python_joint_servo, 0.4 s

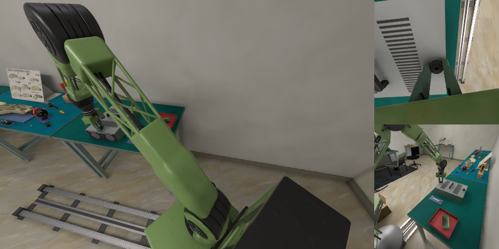R joints -15 40 98 0 42 -35, 853 213 92, 0 0 -100, -77 64 0, 26. Torso joints 566. Camera 5 142 693, 57 -47 -67, -63 -78 0
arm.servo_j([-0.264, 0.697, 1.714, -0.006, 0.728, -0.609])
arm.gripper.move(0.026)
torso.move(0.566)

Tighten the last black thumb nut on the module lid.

arm.servo_j([-0.262, 0.697, 1.715, 0.003, 0.730, 0.055])
arm.gripper.move(0.021)
